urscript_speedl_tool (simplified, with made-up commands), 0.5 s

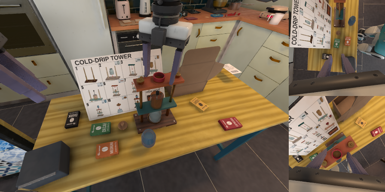R 52 245 333, 0 100 0, 88 0 -48, 83. L -295 227 235, 19 98 10, 44 0 -90, 38. Base. Head 8 46. Camera 521, 0 72 69, 100 0 0

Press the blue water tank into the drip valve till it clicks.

right: speedl(in_tool([-0.021, 0.010, -0.071, 0.00, 0.00, -0.30]), a=5)
right: rq_move(90)
left: speedl(in_tool([0.000, 0.000, 0.000, 0.00, 0.00, 0.00]), a=5)
left: rq_move(179)
set_base([0.000, 0.000, 0.000])
set_head([0.00, 0.00])
